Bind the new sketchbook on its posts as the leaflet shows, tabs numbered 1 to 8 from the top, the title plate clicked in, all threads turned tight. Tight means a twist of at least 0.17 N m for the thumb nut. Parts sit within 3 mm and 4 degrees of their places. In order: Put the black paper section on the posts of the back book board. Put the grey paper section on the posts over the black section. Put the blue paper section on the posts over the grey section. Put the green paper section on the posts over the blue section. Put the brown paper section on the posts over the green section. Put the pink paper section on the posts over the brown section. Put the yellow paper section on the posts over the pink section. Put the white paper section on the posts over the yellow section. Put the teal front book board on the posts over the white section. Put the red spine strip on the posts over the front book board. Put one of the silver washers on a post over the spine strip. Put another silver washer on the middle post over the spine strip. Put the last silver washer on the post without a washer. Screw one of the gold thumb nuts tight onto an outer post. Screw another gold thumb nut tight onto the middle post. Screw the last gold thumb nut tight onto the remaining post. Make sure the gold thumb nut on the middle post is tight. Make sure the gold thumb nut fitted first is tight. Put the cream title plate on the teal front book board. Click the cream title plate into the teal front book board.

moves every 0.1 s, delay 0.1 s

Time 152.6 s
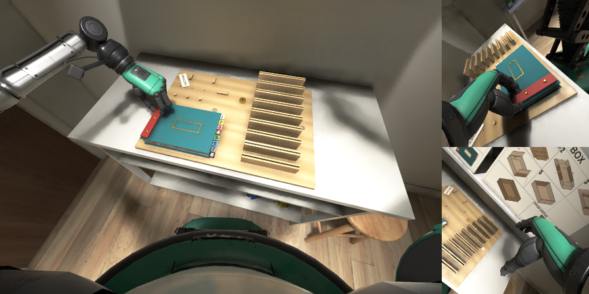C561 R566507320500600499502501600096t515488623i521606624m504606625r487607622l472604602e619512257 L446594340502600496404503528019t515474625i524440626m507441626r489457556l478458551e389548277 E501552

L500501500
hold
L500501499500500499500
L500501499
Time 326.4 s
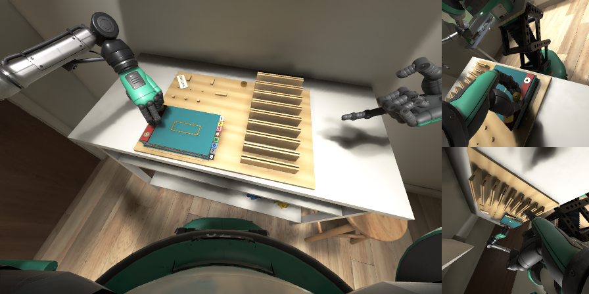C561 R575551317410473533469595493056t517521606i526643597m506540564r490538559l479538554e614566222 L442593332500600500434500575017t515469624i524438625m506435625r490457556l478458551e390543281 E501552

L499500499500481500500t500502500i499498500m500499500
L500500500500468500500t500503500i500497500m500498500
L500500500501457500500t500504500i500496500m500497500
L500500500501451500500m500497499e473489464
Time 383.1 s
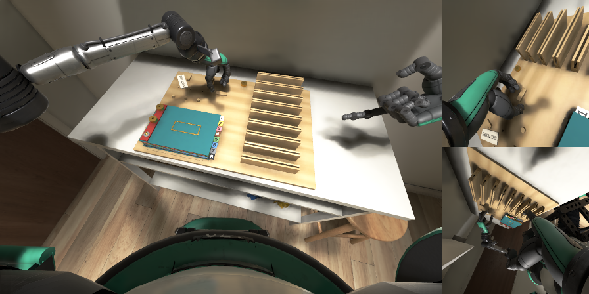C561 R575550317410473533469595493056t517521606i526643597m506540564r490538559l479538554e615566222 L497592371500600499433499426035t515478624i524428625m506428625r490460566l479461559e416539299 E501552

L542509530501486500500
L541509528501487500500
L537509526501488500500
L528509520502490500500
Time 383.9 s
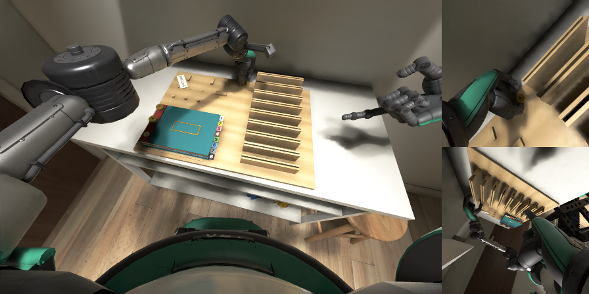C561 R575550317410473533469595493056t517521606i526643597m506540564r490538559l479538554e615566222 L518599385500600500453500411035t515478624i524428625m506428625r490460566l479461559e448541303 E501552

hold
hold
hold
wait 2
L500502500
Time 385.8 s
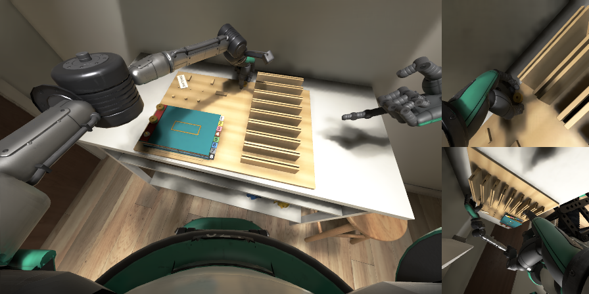C561 R575550317410473533469595494056t517521606i526643597m506540564r490538559l479538554e615566222 L519603386500600500453501412035t515478624i523428625m506428625r490460566l479461559e450543303 E501552

hold
hold
L499503500
L499503500500499500500t501502500i500501500
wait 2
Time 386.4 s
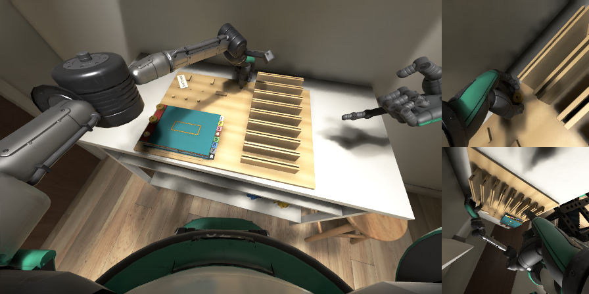C561 R575550317410473533469595494056t517521606i526643597m506540564r490538559l479538554e615566222 L519603386501600500454500411035t515478624i524428625m506428625r490460566l479461559e450543303 E501552

Lt501502500
Lt500499500i500503500m500502500
Lt500496500i500505500m500505500
hold
Lt500495500i500506500m500505500
Lt500495500i500507499m500505500
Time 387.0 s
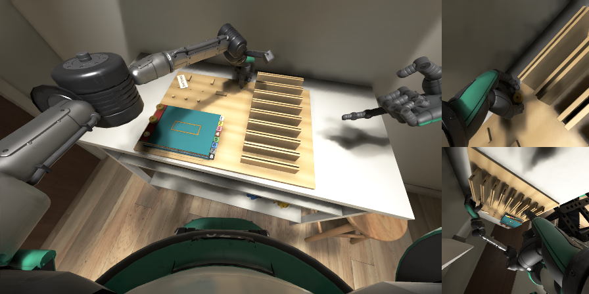C561 R575550317410473533469595494056t517521606i526643597m506540564r490538559l479538554e615566222 L519603386501600500454501411030t515476624i524429626m506432625r490460566l479461559e449543303 E501552

Li500508499m500505500
Lt500496500i500508499m500505500
Lt500496500i500505500m500505500
Lt500501500i500505500m500499500
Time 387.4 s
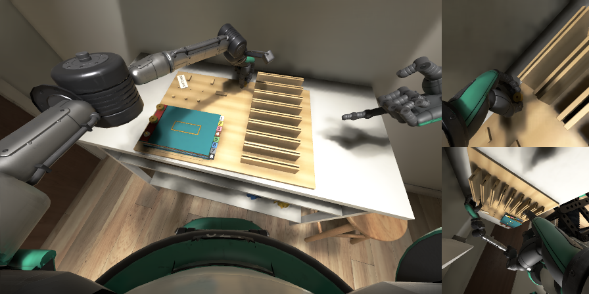C561 R575550317410473533469595494056t517521606i526643597m506540564r490538559l479538554e615566222 L518603386501600500454500411020t515472624i524437625m506437625r490460566l479461559e449543303 E501552

Lt501493498i499503499m500503498
Lt502485496i498505498m500507497r500500497l500499498
Lt503477493i498508497m499510496l501500497
L499502500r500500497l501500497
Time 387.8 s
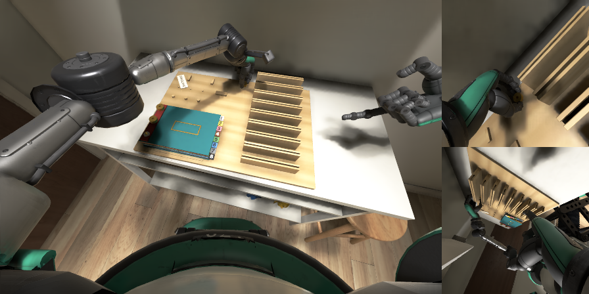C561 R575550317410473533469595494056t517521606i526643597m506540564r490538559l479538554e615566222 L518603386500600500454500411017t515471624i523438625m506439625r490460564l479461558e449543303 E501552

L500497500t502478493i499510497r500500497l501500497
L498491499500499500500m500509497
L489484492500495500500r500500497l500500498e476488503
L477480482500489500500i498511496r500500497l500500498
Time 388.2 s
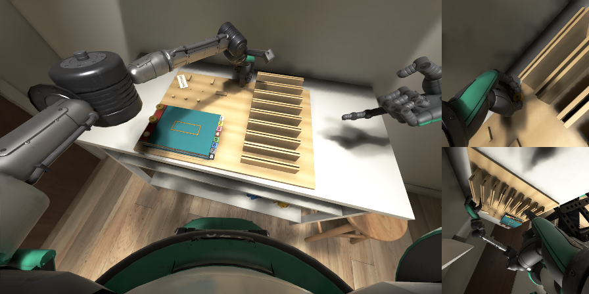C561 R575550317410473533469595493056t517521606i526643597m506540564r490538559l479538554e614566222 L518601385500600500455500411016t515469624i524438625m506439625r491460561l480461555e445541303 E501552

L468479474500485500500
L464479470500483500500r499499498l500499498
L463481469499482500500
L463485469499481500500
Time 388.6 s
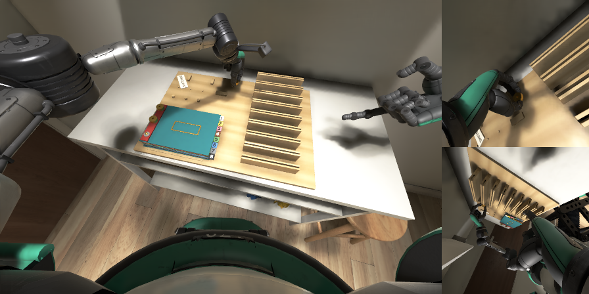C561 R575550317410473533469595494056t517521606i526643597m506540564r490538559l479538554e615566222 L505592374501600501475501403016t515469624i524438625m506439625r490460558l479460552e425536302 E501552

L462490468499481501500r500499499l500499499e464492490
L460494467499482501500e465493488
L460497466499482501500e468495487
L459499466499481501500r500499499l500499499
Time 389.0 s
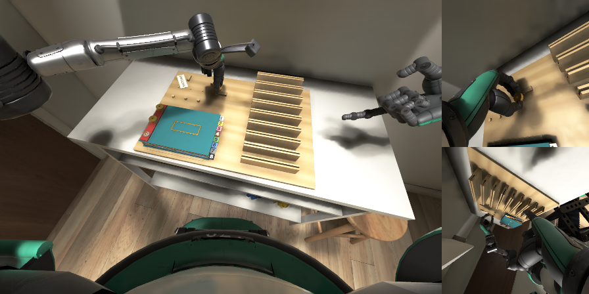C561 R575550317410473533469595493056t517521606i526643597m506540564r490538559l479538554e615566222 L489588360501600501502501400016t515469624i524438625m506439625r490459557l478459551e410533297 E501552

L460499466499481501500
L460500466499482500500
L460500466499482500500
L459500466499481501500e475498481
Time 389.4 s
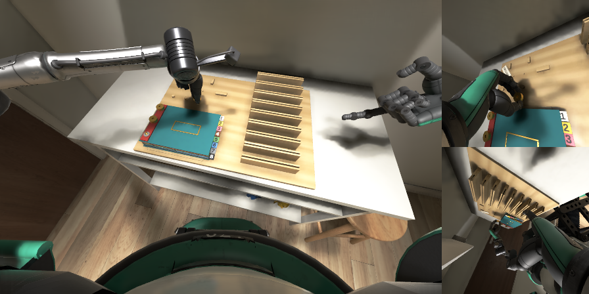C561 R575550317410473533469595493056t517521606i526643597m506540564r490538559l479538554e615566222 L472588346501600500528500404016t515469624i524438625m506439625r490458556l478458551e398534289 E501552

L459499467499481501500e475497479
L459499467499482501500e475498477
L460499466499482500500e476499475
L460498467499482500500e478498474
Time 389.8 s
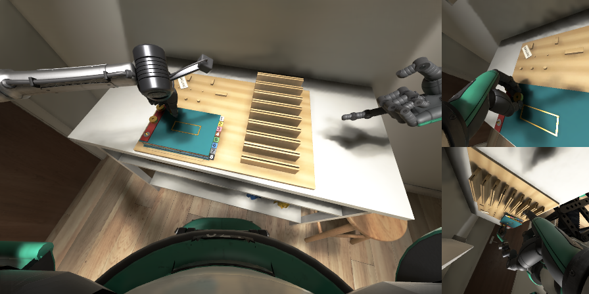C561 R575550317410473533469595493056t517521606i526643597m506540564r490538559l479538554e615566222 L456588332501600500552500415016t515469624i524438625m506439625r490458556l478458551e387533280 E501552

L463497469500483501500
L467499473499485501500
L479503483499489501500
L490507492499493500500
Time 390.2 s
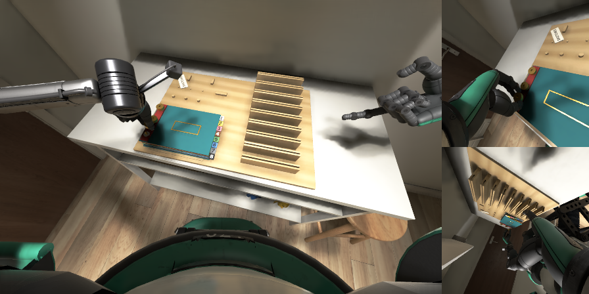C561 R575550317410473533469595494056t517521606i526643597m506540564r490538559l479538554e615566222 L441587320501600501570500429016t515469624i524438625m506439625r490458556l478458551e380533270 E501552

hold
L500502500500498501500
L500500500500499501500
hold
